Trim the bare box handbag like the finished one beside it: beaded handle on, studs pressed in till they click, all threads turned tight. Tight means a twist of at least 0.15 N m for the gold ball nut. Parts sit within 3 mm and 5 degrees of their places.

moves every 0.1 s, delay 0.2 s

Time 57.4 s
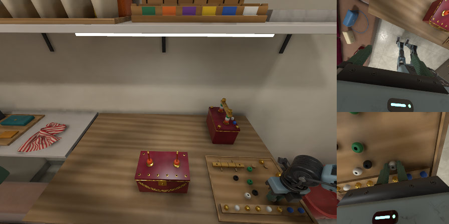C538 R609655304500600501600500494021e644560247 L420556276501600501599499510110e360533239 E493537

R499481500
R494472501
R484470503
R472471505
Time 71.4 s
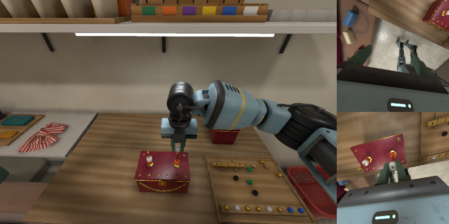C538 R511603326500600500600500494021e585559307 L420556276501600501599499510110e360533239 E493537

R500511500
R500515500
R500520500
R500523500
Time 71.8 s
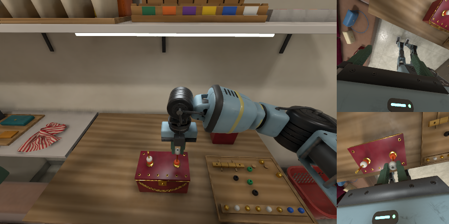C538 R511608326500600500600500494021e585562306 L420556276501600501599499510110e360533239 E493537

R500521500
R501517500
R501513499
R500509499
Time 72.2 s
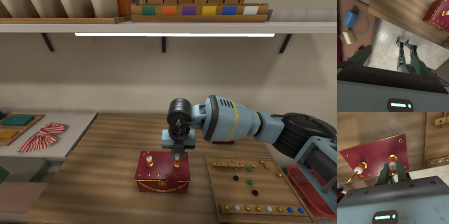C538 R511617326500600500600500494021e586566305 L420556276501600501599499510110e360533239 E493537

hold
R500501500
hold
hold
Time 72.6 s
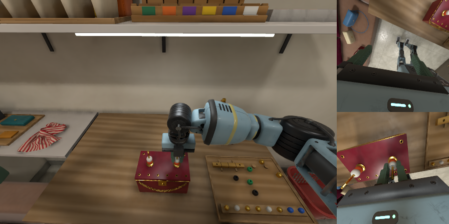C538 R511619326500600500600500494021e586567305 L420556276501600501599499510110e360533239 E493537

R500500500500500500510
hold
hold
hold
R500492500
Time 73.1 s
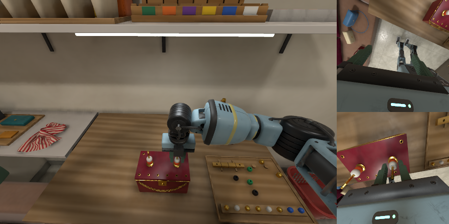C538 R511619326500600500600500494031e586567305 L420556276501600501599499510110e360533239 E493537

R500479500
R500469500
R501465500
R509468500
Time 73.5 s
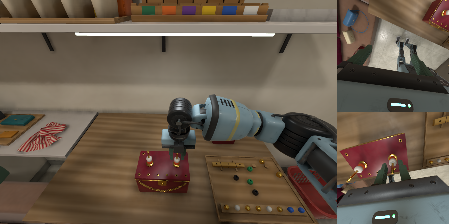C538 R511611326500600500600500494031e586564306 L420556276501600501599499510110e360533239 E493537

R520476500
R533486499
R545495498
R551504497
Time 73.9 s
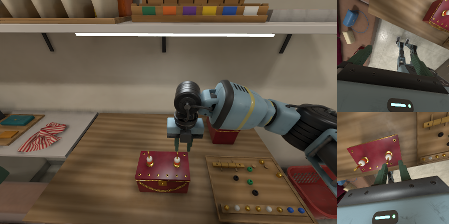C538 R519600325500600501600500494031e593558304 L420556276501600501599499510110e361533239 E493537

R552513496
R550521496
R548526497
R547529498e536505470
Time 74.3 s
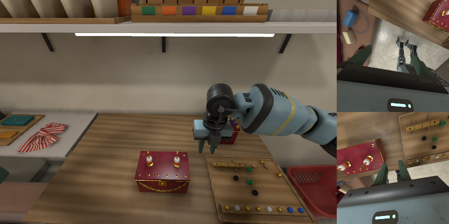C538 R542605324500600501600500494031e613561293 L420556276501600501599499510110e360533239 E493537

R545531497e532503470
R544531497
R544532497500499500500
R545531498
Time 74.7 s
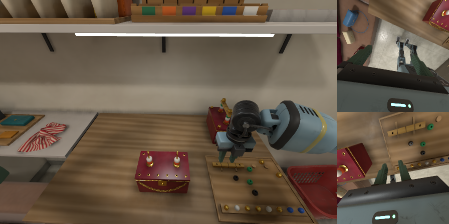C538 R562619322500600501600500494031e627563279 L420556276501600501599499510110e360533239 E493537

R545531498
R542530498
R538529497
R532526498
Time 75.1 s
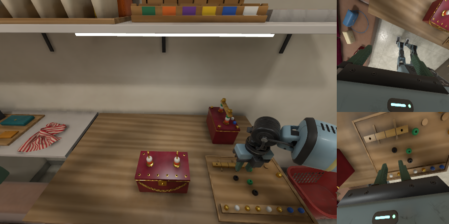C538 R582633321500600500600500495031e636564267 L420556276501600501599499510110e360533239 E493537

R524522499
R516517499
R508512500
R503508500
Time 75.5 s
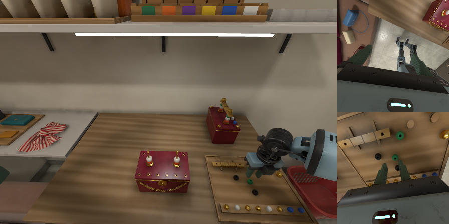C538 R593643320500600500600500495031e638564261 L420556276501600501599499510110e360533239 E493537

hold
hold
hold
hold
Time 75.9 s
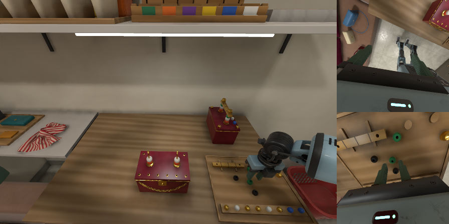C538 R594645320500600500600500495031e638565261 L420556276501600501599499510110e360533239 E493537

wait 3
R499509499
R499517499
R499519499
R500517500
R500513500
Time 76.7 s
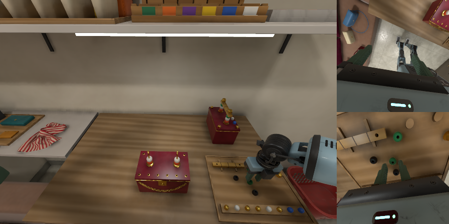C538 R593650320500600500600500495031e637567262 L420556276501600501599499510110e360533239 E493537

R500508499
R500504500
hold
hold
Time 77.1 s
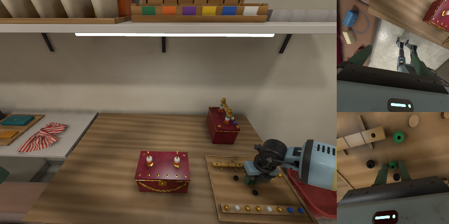C538 R593655320500600500600500495031e637569263 L420556276501600501599499510110e360533239 E493537

hold
R500500500500500500469
hold
hold
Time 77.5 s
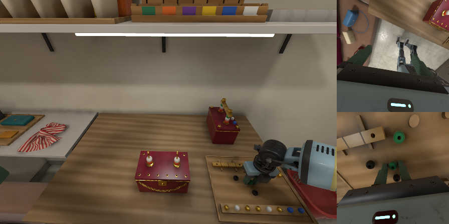C538 R593655320500600500600500495022e637569263 L420556276501600501599499510110e360533239 E493537

hold
R500492500
R499479500
R493469501
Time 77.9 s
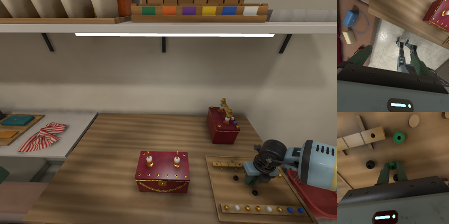C538 R593654320500600500600500495021e637568263 L420556276501600501599499510110e360533239 E493537

R482464501e500489505
R471464502
R461466502
R456469502
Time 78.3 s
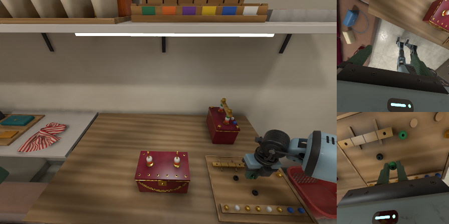C537 R586638320500600501600500494021e637564265 L420556276500600501599499510110e360533239 E493537

R453471502
R453472503
R453473503
R452473503e471496532
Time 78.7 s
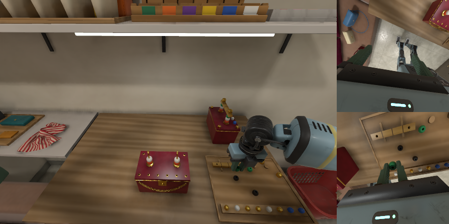C538 R566625322500600501600500495021e629565277 L420556276500600501599499510110e360533239 E493537

R452473503e468493532
R453472503
R453473502
R452474503
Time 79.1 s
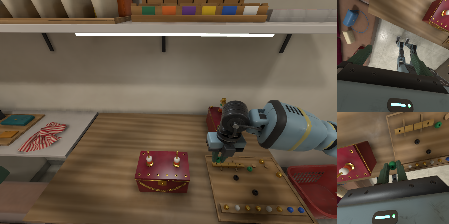C538 R545613323500600500600500495021e615563291 L420556276500600501599499510110e360533239 E493537

R451476503
R449480503
R448484503
R447488503
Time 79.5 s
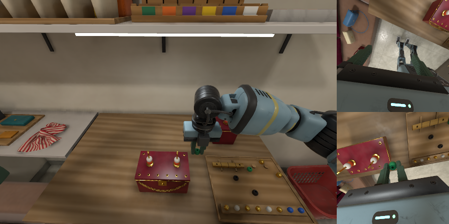C538 R523602325500600500600500495021e596560303 L420556276500600501599500510110e360533239 E493537

R446493503
R448498503
R452501502
R459502502501500501500
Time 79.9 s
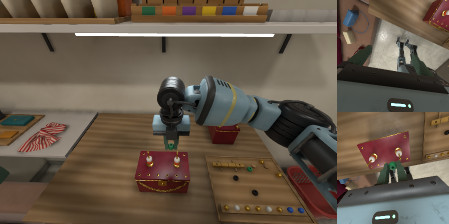C538 R499599326500600500600500495021e574557309 L420556276500600501599499510110e361533239 E493537

R468504502
R478506501
R488508501
R496506501
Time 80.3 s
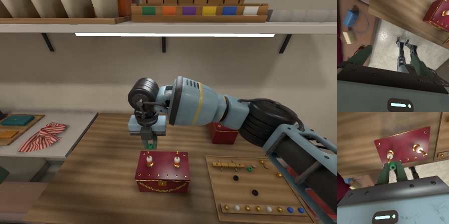C538 R484600327500600500600500495021e559557310 L420556276500600501599499510110e361533239 E493537

R499503500
hold
hold
hold
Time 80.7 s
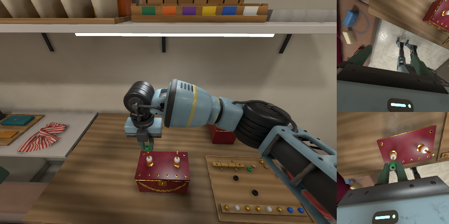C538 R483602327499600500600501495021e558558309 L420556276501600501599499510110e360533239 E493537

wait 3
R501502500
R501504500
R500506500
R500508500
R500512499
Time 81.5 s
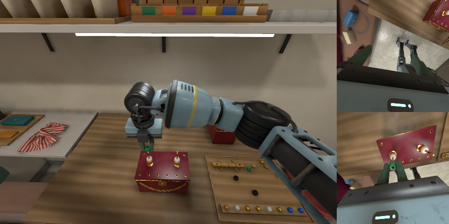C538 R483603327499600500600501495021e559559309 L420556276501600501599499510110e360533239 E493537

R500516500
R500518500
R500518500
R500515500
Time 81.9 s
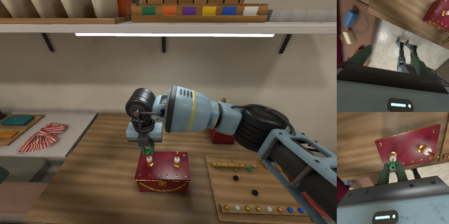C538 R483609327499600500600501495021e559562309 L420556276501600501599499510110e360533239 E493537

R500510500
hold
hold
R500500500
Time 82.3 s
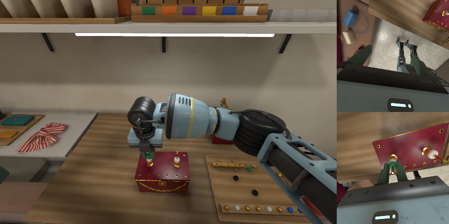C538 R483615327499600500600501495021e559565309 L420556276501600501599499510110e360533239 E493537

hold
R500500500500500500510
hold
hold
hold
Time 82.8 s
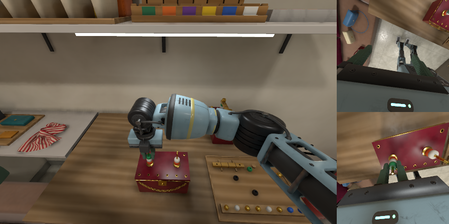C538 R483615327499600500600501495031e559565309 L420556276501600501599499510110e360533239 E493537

R500498500
R500487500
R501476500
R504471501500501500500
R509473501499502499500
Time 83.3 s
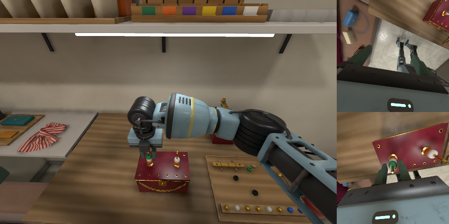C538 R483611327499600500600501495031e559562309 L420556276501600501599499510110e360533239 E493537

R521478502500506500500
R534485503500509500500
R545492504500511500500
R550497504499512500500
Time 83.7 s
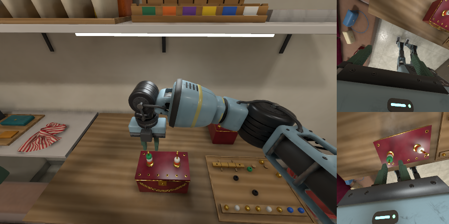C538 R490600328500600501599501488031e568557310 L420556276501600501599499510110e361533239 E493537

R551502504499512500500
R551505504500512499500
R550509504500513499500
R549513504500513500500
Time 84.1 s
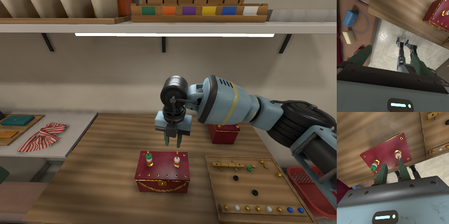C538 R512599329499600500596501471031e588558306 L420556276501600501599499510110e360533239 E493537

R549517504500512500500
R548520504499512500500
R546522503499512500500
R545524503500512499500
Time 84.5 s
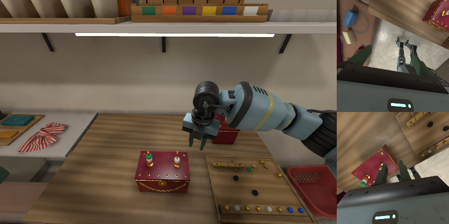C538 R534606330499600501588501453031e607562297 L420556276501600501599499510110e360533239 E493537

R545525504500512499500
R545524504500512500500
R545524503500512500500
R545524503500512500500
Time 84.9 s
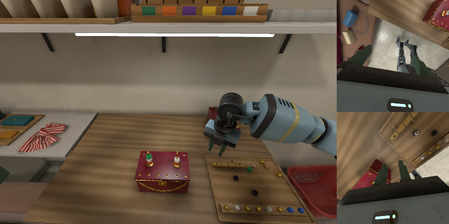C538 R555616332500600500578500437031e620565286 L420556276501600501599499510110e360533239 E493537

R545524504501513500500e521499477
R545524504501513500500
R545524504500512499500
R544524503500512499500
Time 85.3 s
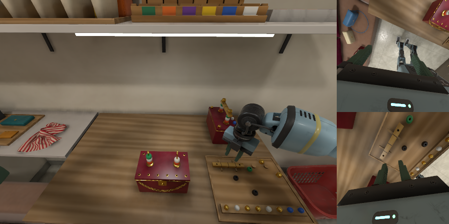C538 R575627333499600501564501423031e629566276 L420556276501600501599499510110e360533239 E493537

R540522503500511500500
R535520503500509500500
R527518502500506500500
R519516501500504500500
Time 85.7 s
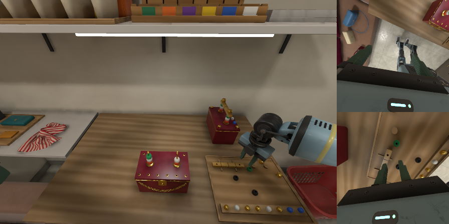C538 R593638334500600500549500413031e634567269 L420556276501600501599499510110e360533239 E493537

R511513501
R505510501
hold
R500501500
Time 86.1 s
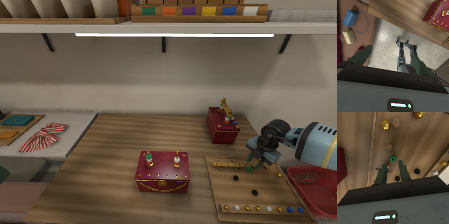C538 R601644335499600500545500411031e634568268 L420556276501600501599499510110e360533239 E493537

hold
hold
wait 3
R500508500
R499516500
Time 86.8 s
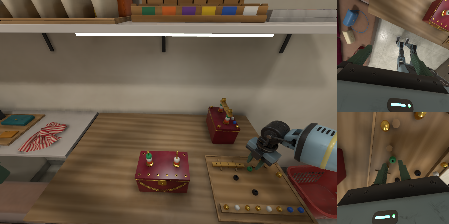C538 R601645335500600500545500411031e634568268 L420556276501600501599499510110e360533239 E493537

R499519500
R499517500
R500513499
R500509499
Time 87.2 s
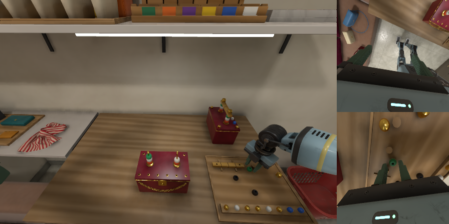C538 R601652335499600500545500411031e633571269 L420556276501600501599499510110e360533239 E493537

R500505500
hold
hold
hold
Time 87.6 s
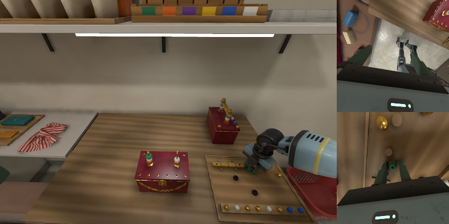C538 R601655335500600500545500411031e632572269 L420556276501600501599499510110e360533239 E493537

R500499500501500500469
hold
R500500500
hold
R500493500
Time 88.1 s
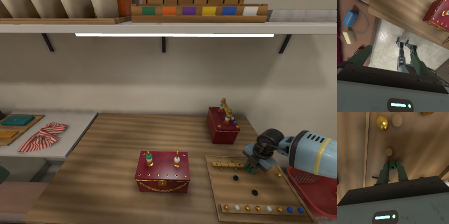C538 R601655335500600501545501411020e632572269 L420556276501600501599499510110e360533239 E493537

R500481500
R494471500500497500500
R484466498499493500500
R473466497499489500500e499489507
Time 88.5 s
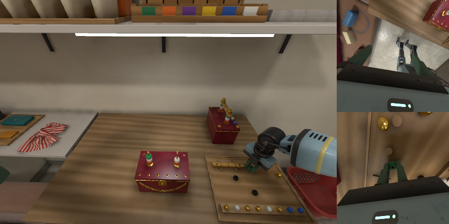C538 R600649335500600501545501411020e634569268 L420556276501600501599499510110e360533239 E493537

R464467496500486500500
R459468496500485500500
R458469496500485500500
R457471495499484500500
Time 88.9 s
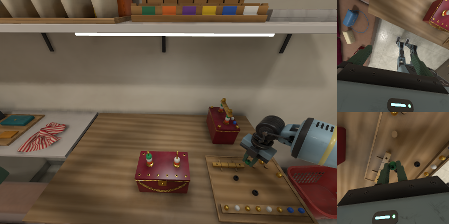C538 R587634333500600501561501421020e632565272 L420556276500600500599499510110e361533239 E493537

R456472495499484500500
R456472495500485500500
R456471495500485500500
R456470496500484501500e477491524
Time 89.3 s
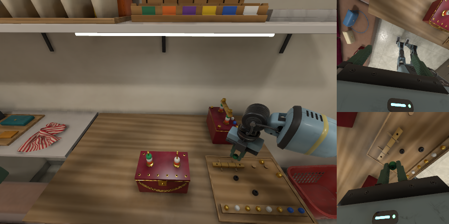C538 R568621331500600501578500438020e625564281 L420556276500600501599499510110e360533239 E493537

R457471495499484501500e474489524
R456473495499485500500
R454475495500485500500
R453479495500485500500
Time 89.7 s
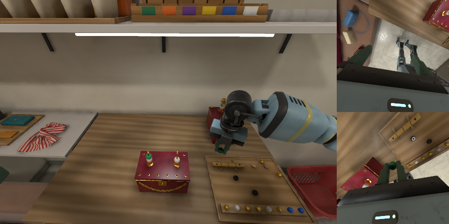C538 R549608330500600500591501458020e614561292 L420556276500600501599499510110e360533239 E493537

R452483495500485500500
R453490495500485500500
R456496495500487501500
R463501496500490501500
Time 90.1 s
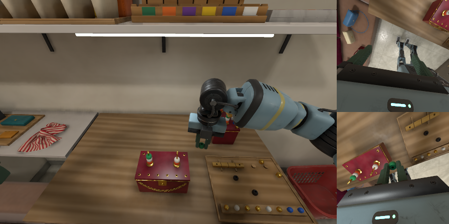C538 R527599328500600500598500481020e597558303 L420556276500600501599499510110e360533239 E493537

R471504497500494500500
R480506497500497500500
R490508498
R497507500
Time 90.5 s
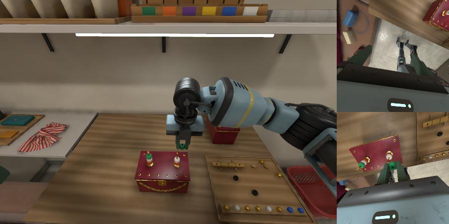C538 R512600326500600500600500494020e586559307 L420556276500600501599499510110e361533239 E493537

hold
hold
hold
hold
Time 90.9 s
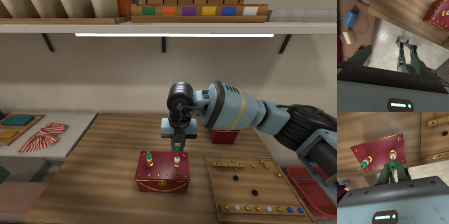C538 R511602326500600500600500494020e585560307 L420556276501600501599499510110e360533239 E493537

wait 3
R500502500501500500500
R500504500
R501506500
R501508500
R500512500
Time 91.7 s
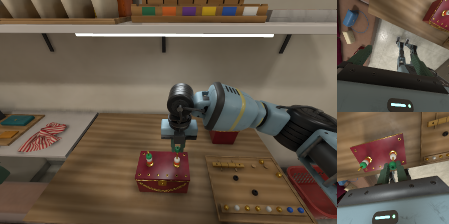C538 R511604326500600501600500494020e585561307 L420556276501600501599499510110e360533239 E493537

R500516500
R500518500
R500518500
R500514500
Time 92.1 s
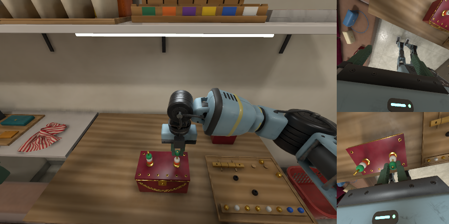C538 R511610326500600501600500494020e586564306 L420556276501600501599499510110e360533239 E493537

R500510499
hold
hold
hold
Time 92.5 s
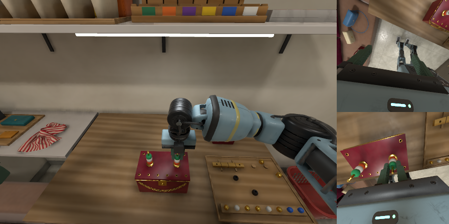C538 R511615326500600501600500494020e586566305 L420556276501600501599499510110e360533239 E493537

R500500500500500501510
hold
R500500500500500500500
hold
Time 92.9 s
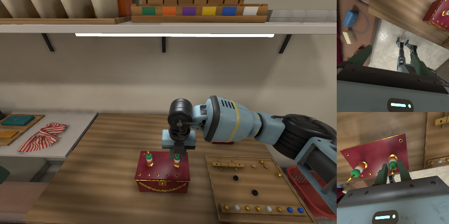C538 R511615326499600501600501494030e586566305 L420556276501600501599499510110e360533239 E493537

R500493500
R500480500
R501472501500501500500
R504470501500504500500
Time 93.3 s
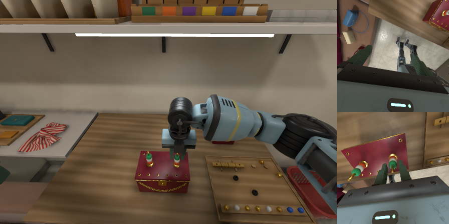C538 R511611326499600501600501494030e586564306 L420556276501600501599499510110e360533239 E493537

R510475503500509500500
R519485505500513500500
R525496506500516500500
R527505506500517500500
